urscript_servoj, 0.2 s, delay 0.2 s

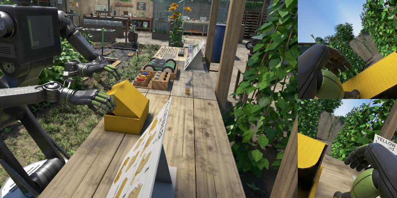R joints 19 51 -53 119 -35 -46 99, 502 -166 128, 66 27 -71, 75 -7 66, 58, tips 15 10 124, 21 83 125, 4 84 125, -12 84 122, -27 85 109. L joints 40 18 -85 118 -48 -95 80, 457 0 187, 79 3 -62, -62 -4 -79, 47, tips 15 -15 124, 21 -78 126, 4 -77 126, -13 -78 122, -28 -80 109. Torso joints 443. Base. Camera 865 -929 514, -23 90 -37, 96 26 5
servoj([0.3254, 0.8879, -0.9277, 2.0832, -0.6177, -0.7958, 1.7307]) # right
rq_move(100) # right
set_thumb([0.015, 0.010, 0.124]) # right
set_index([0.021, 0.083, 0.125]) # right
set_middle([0.004, 0.084, 0.125]) # right
set_ring([-0.012, 0.084, 0.122]) # right
set_little([-0.027, 0.085, 0.109]) # right
servoj([0.6911, 0.3116, -1.4753, 2.0578, -0.8375, -1.6668, 1.3921]) # left
rq_move(130) # left
set_thumb([0.015, -0.015, 0.124]) # left
set_index([0.021, -0.078, 0.126]) # left
set_middle([0.004, -0.077, 0.126]) # left
set_ring([-0.013, -0.078, 0.122]) # left
set_little([-0.028, -0.080, 0.109]) # left
set_torso([0.443])
set_base([0.000, 0.000, 0.0000])

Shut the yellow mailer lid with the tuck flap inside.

servoj([0.7263, 0.8859, -1.1220, 1.9867, 0.0119, -0.8048, 1.2886]) # right
set_thumb([0.015, 0.011, 0.124]) # right
set_index([0.021, 0.084, 0.125]) # right
set_little([-0.027, 0.086, 0.109]) # right
servoj([0.6926, 0.2981, -1.4752, 2.0475, -0.8379, -1.6684, 1.3892]) # left
rq_move(132) # left
set_thumb([0.015, -0.016, 0.124]) # left
set_little([-0.028, -0.079, 0.109]) # left
set_base([0.000, 0.000, 0.0002])
